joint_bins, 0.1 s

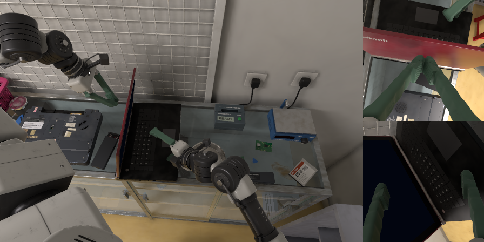R joints 87 -4 -73 89 -51 -12 -24, 426 298 1060, -8 82 -57, 6 -57 -82, 124. L joints 73 104 -16 133 -83 32 -88, 357 468 1222, 29 -26 -92, -67 -74 0, 0. Torso joints 495. Camera 236 -55 1850, 34 42 -85, 76 -65 -1

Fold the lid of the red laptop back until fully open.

127 129 127 128 129 128 127 255 108 130 146 127 129 129 131 0 128
